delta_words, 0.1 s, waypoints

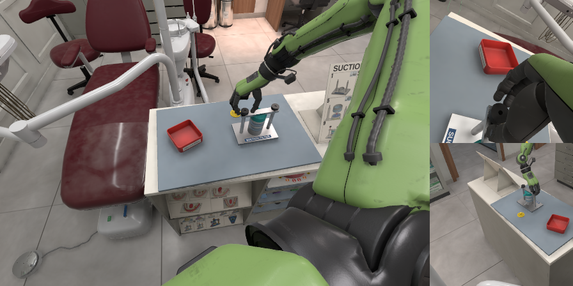R 109 475 490, 5 100 -8, -100 5 3, 35, tips 15 22 124, 24 72 126, 6 72 126, -10 40 65. Base. Camera 629, 0 81 59, 100 0 0

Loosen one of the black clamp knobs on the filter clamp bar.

R down 2 away 1 tipnear 6 cw 17 tipleft 2 open 1t500500500i500500500m500500500r500500500 B500500500
